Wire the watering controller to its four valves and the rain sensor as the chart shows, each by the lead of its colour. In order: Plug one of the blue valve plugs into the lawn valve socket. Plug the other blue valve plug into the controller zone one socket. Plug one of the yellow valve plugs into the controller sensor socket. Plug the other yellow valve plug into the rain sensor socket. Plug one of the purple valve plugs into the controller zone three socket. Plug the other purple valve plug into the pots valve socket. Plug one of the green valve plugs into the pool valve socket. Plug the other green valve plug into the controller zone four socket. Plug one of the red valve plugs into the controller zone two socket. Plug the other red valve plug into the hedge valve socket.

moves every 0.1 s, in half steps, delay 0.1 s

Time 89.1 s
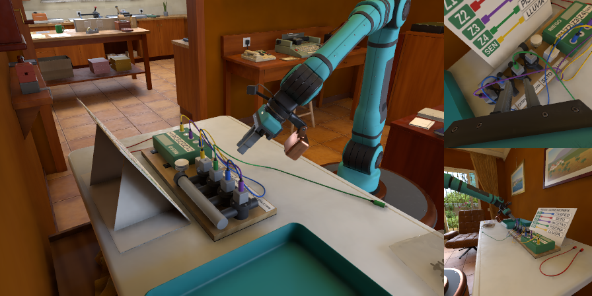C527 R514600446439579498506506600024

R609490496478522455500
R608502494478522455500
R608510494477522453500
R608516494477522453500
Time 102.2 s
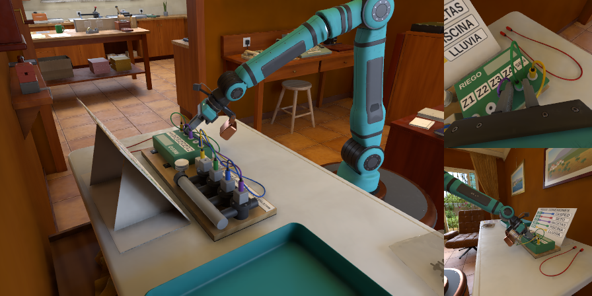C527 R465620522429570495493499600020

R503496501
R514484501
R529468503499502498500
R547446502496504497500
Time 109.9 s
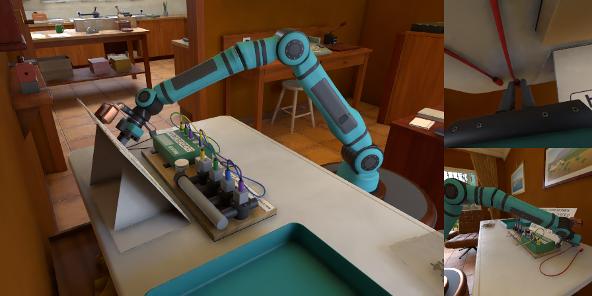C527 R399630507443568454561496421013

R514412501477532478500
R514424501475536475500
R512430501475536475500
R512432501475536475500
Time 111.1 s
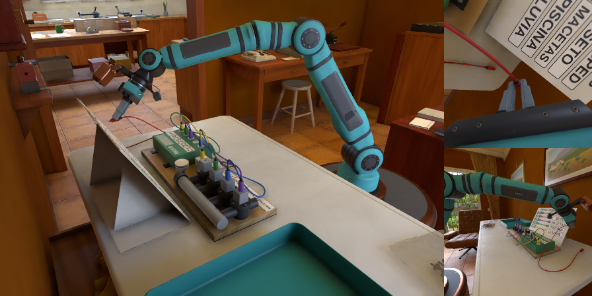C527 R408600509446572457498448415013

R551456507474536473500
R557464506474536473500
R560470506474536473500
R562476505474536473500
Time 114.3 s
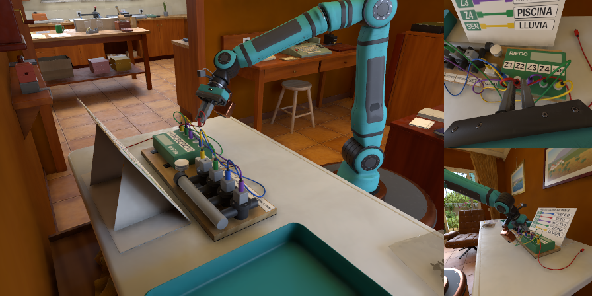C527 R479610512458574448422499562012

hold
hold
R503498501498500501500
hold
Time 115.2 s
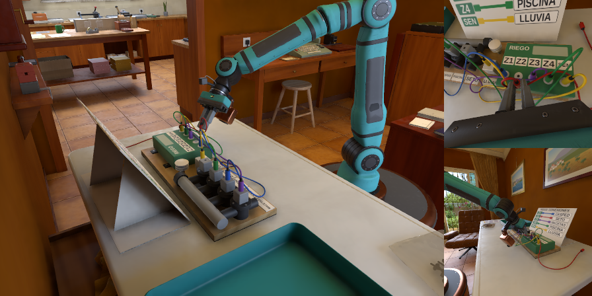C527 R480614512458574447422500562012

R502504499
R501510497
R497514495
R494514489
R489510483
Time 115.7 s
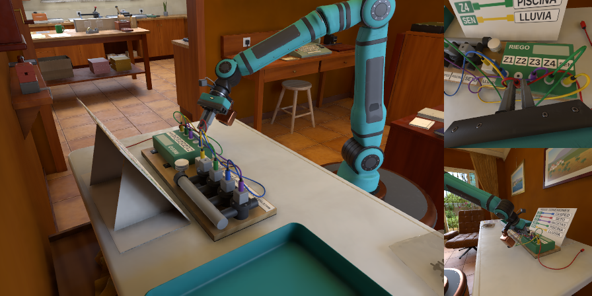C527 R479616511458574447422500562012

R483506477
R479502473
R478500471
R483498477
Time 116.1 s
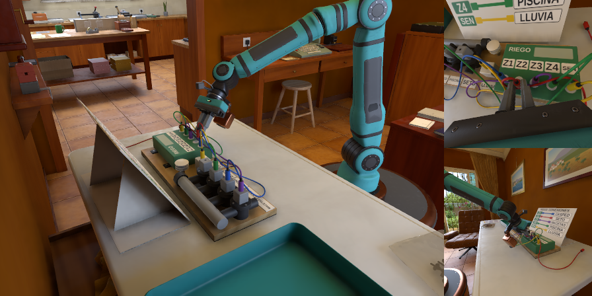C527 R477617507458574447422500562012

R491500487
R497502495
R502504499
R502508499
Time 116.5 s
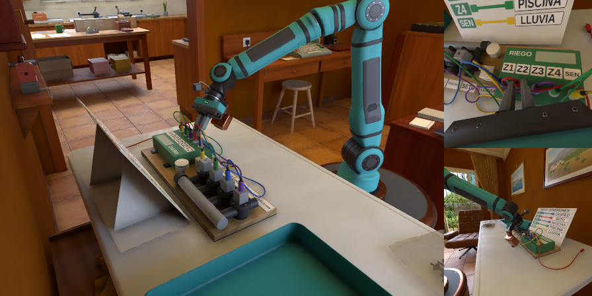C527 R475617506458574447422500562012

R503512501
R502516499
R500520500
R500524500502500499500
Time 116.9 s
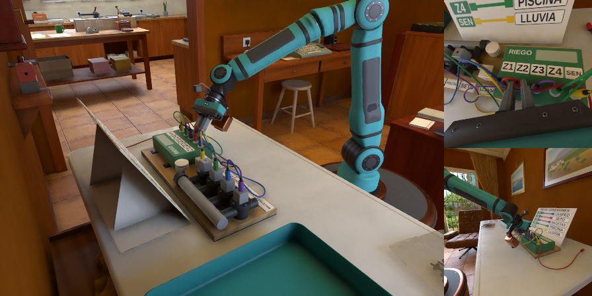C527 R475619506457573447422499562012

R500528500
R500526500
hold
hold
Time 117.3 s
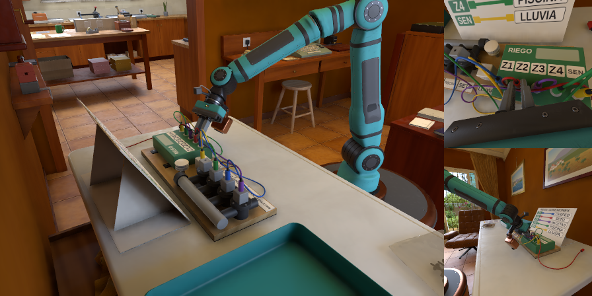C527 R475620506457573447422499562012

hold
R502506499
R502496499
R502494499
hold
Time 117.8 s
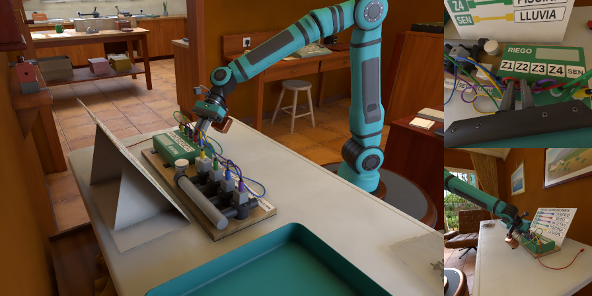C527 R475620506458574448422500562012

hold
hold
R502494499500500500510
R503494501500500500508
hold
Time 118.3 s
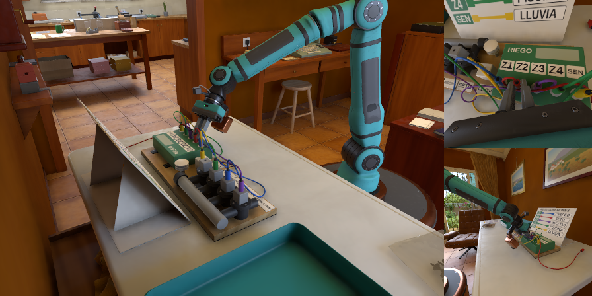C527 R475620506458574448422500562020

hold
R503496501
R509482509
R518466520
R530442534501498502500
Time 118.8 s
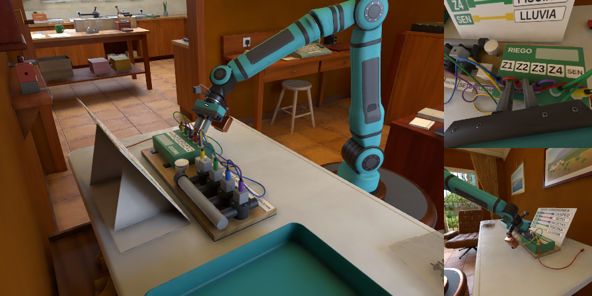C527 R476619506458574448422500562020

R538422545503496505500
R540412553508486511500
R536410554517476518504
R523420551521468523500
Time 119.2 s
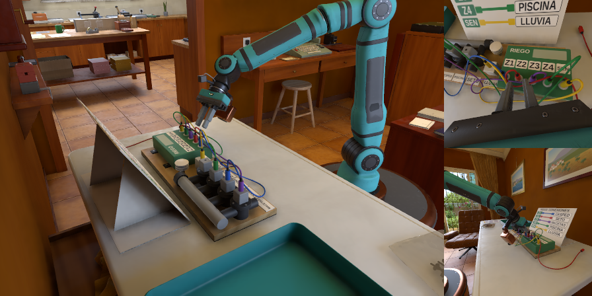C527 R481608513457574448420496559020

R510430544523466526500
R493440538524464528500
R477446533524464528500
R462454527527462529500
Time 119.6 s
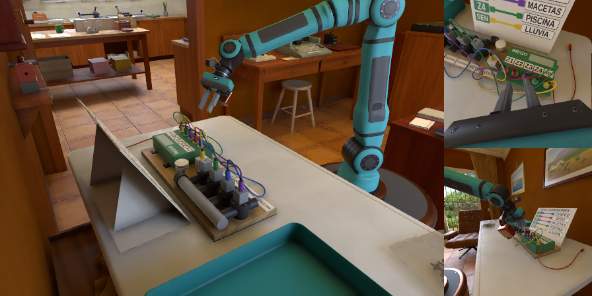C527 R482597520457574449412478542024

R451462522527462529500
R443474517526462527500
R438482511524464528500
R436488507524464528500
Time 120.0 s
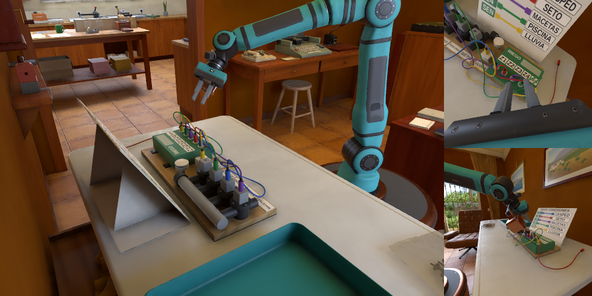C527 R474592524456575450410460519024

R434494504524464528500
R435496501525464530500
R432498500525464530500
R434498499525462530500
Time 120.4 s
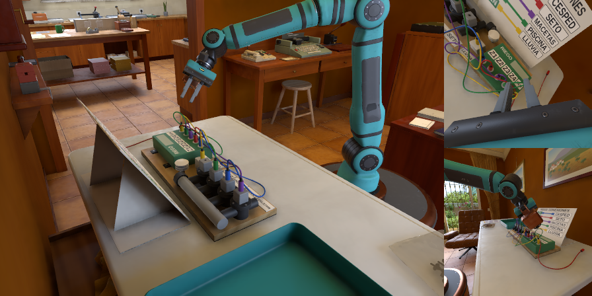C527 R464591524455575451416446495024

R434500499524462528500
R434500499524462528500
R434502499524464528500
R434500499525464530500
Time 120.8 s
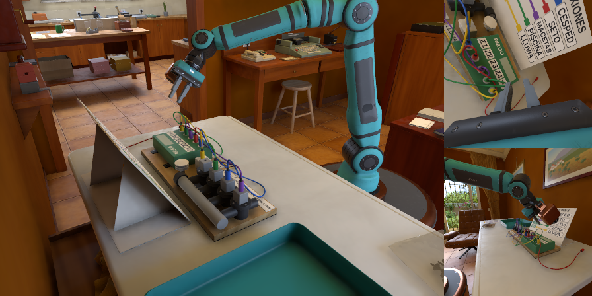C527 R452591524453574452431435468024

R436502498525464530500
R436502498525464530500
R436504498524464528500
R436504498524464528500
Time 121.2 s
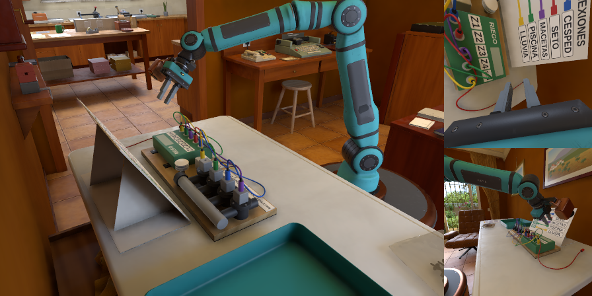C527 R443592524451573452447432449024

R434504499524464528500
R436504498524462528500
R436504498524462528500
R436504498525462530500
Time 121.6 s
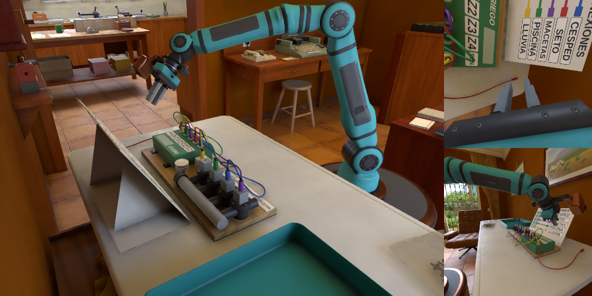C527 R432593524450572452469434432024

R436506498525464530500
R437508497525464530500
R436508496524464528500
R439510496524464528500
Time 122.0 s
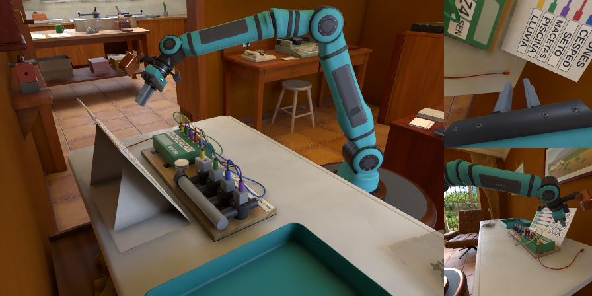C527 R421595524449571452497443418024

R437512497524464528500
R439516496524462528500
R441522495524462528500
R445526495524462528500
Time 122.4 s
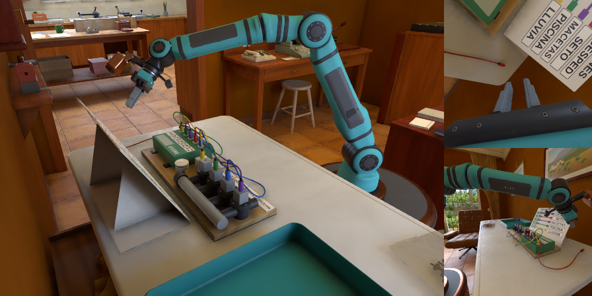C527 R411598523449570450522455413024

R447530494525464530500
R452536494525464530500
R455540492525464530500
R460548494526462527500
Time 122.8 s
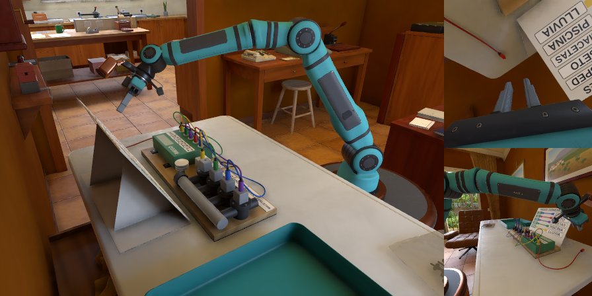C527 R403602523448569450543470415024

R467552493526462527500
R470564491524464528500
R474574489523466526500
R479582491519472522500
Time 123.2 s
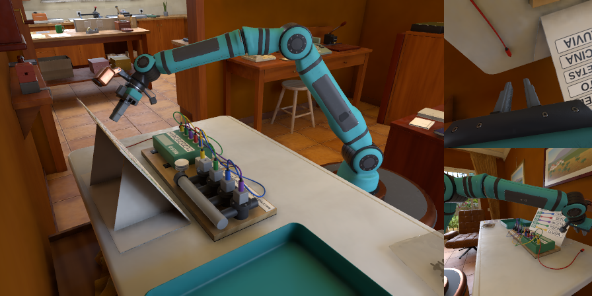C527 R398611521448568448562489423024

R484582491513480516500
R492570493
R496558493
R500536496
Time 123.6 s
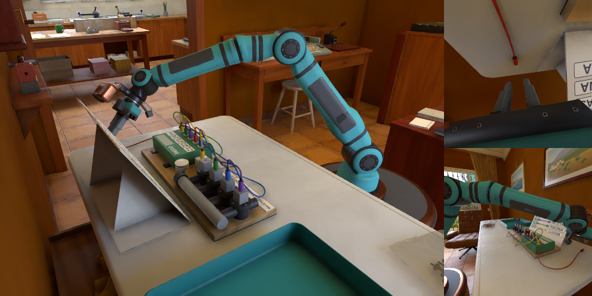C527 R395625520448567448571500430024

hold
hold
R502500499
hold
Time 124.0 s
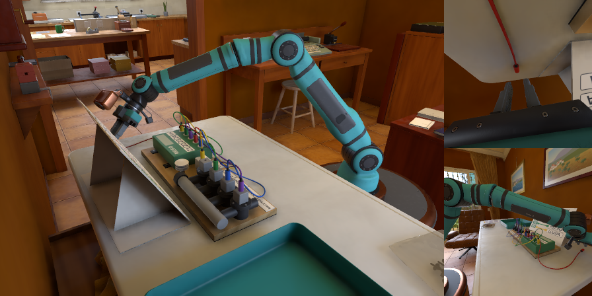C527 R395628520448567448571500430024

hold
hold
hold
R492512489500506500500
R484528479500512500500
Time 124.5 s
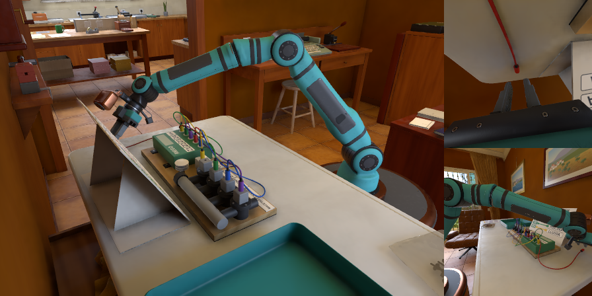C527 R394628520448567448571500429024

R479544473502516499500
R482552475502516499500
R489546483
R495538491
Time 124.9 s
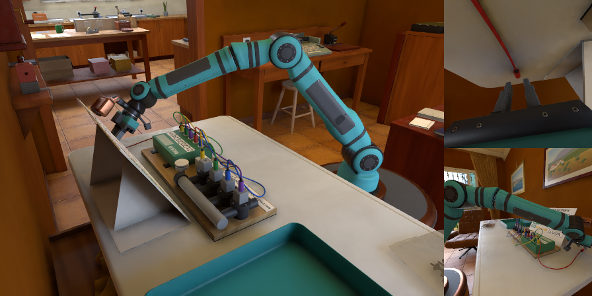C527 R391636516444568452565500424024

hold
R502510499
R502502499
R502498499500500500476
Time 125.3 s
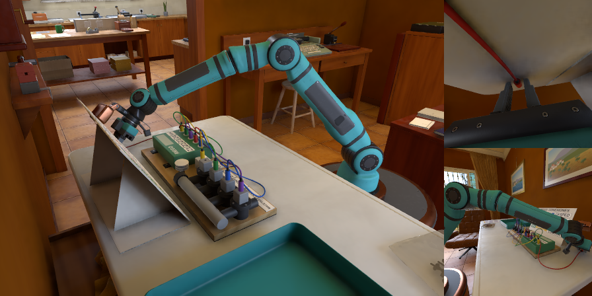C527 R391639516444568453564500423024

R502498499
hold
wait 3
R511476499
R520452499501498502500
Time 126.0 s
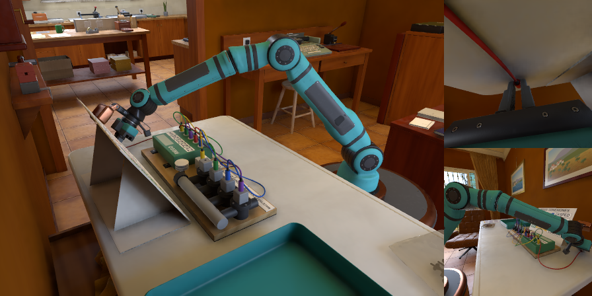C527 R391639516444568453564500423013

R532418496506494503500
R541394496513488507500
R543388495523478508500
R543392495528472510500
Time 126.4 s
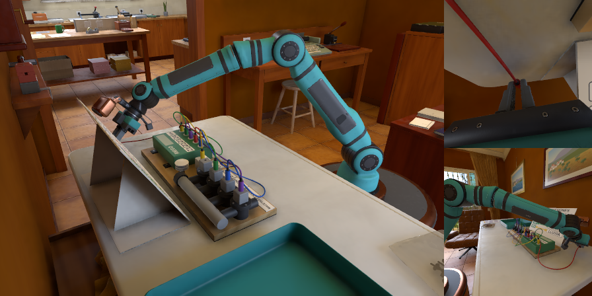C527 R395628515444569453567504426013

R540402494533466512500
R540408494536464512500
R541414492536464512500
R544416490536464512500
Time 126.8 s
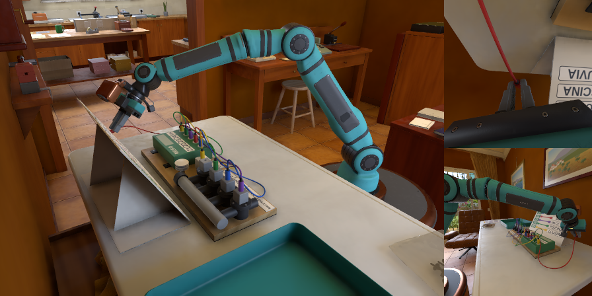C527 R402611515448574457579523443013

R550422487536464512500
R557428483536464512500
R563434478536464512500
R568442475536464512500
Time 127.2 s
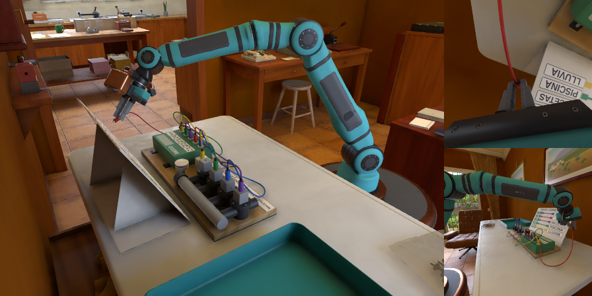C527 R409601513450577461585536463013

R574452469536462512500
R578462467536462512500
R580470464537462514500
R582478463536464512500
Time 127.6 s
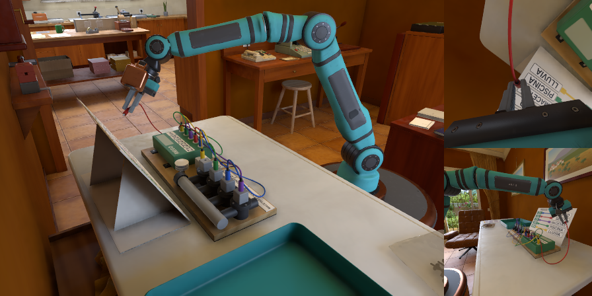C527 R420594508452581467587547488013

R585484459536464512500
R585490459536464512500
R584494457536464512500
R585494459536464512500
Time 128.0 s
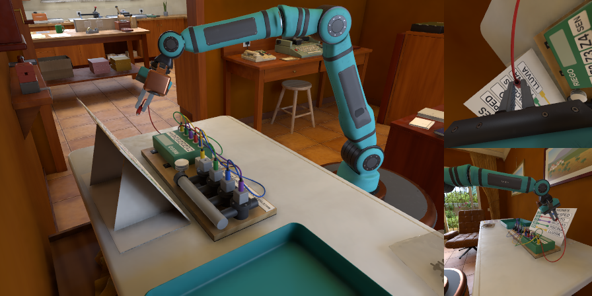C527 R434592502451584474582554519013

R582496458536464512500
R583496460536464512500
R583496460536464512500
R583496460536464512500
